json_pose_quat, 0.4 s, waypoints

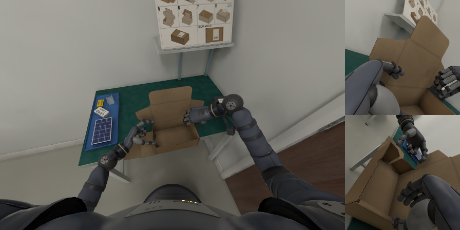R 457 -104 867, 27 12 -95, -12 99 9, 30, tips 14 24 125, 21 69 126, 4 69 125, -12 70 122, -28 72 109. L 407 98 869, 24 -94 -24, -93 -15 -34, 86, tips 15 3 124, 24 -97 125, 6 -98 125, -10 -40 66, -21 -39 60. Base. Head 0 52. Camera 125 0 1368, 62 0 -79, 0 -100 0
{"right": {"position": [0.457, -0.104, 0.867], "rotation": [0.142, -0.052, 0.987, 0.052], "gripper": 0.030, "thumb": [0.014, 0.024, 0.125], "index": [0.021, 0.069, 0.126], "middle": [0.004, 0.069, 0.125], "ring": [-0.012, 0.070, 0.122], "little": [-0.028, 0.072, 0.109]}, "left": {"position": [0.407, 0.098, 0.869], "rotation": [0.285, 0.526, -0.588, 0.544], "gripper": 0.086, "thumb": [0.015, 0.003, 0.124], "index": [0.024, -0.097, 0.125], "middle": [0.006, -0.098, 0.125], "ring": [-0.010, -0.040, 0.066], "little": [-0.021, -0.039, 0.060]}, "base": [0.000, 0.000, 0.000], "head": [0.000, 0.908]}

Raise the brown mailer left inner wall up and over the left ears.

{"right": {"position": [0.440, -0.074, 0.866], "rotation": [0.062, 0.042, 0.996, 0.040], "thumb": [0.015, 0.024, 0.125]}, "left": {"position": [0.378, 0.125, 0.879], "rotation": [0.177, 0.519, -0.680, 0.486], "thumb": [0.015, 0.004, 0.124], "middle": [0.006, -0.097, 0.125], "ring": [-0.010, -0.040, 0.065], "little": [-0.021, -0.039, 0.059]}, "head": [0.001, 0.905]}
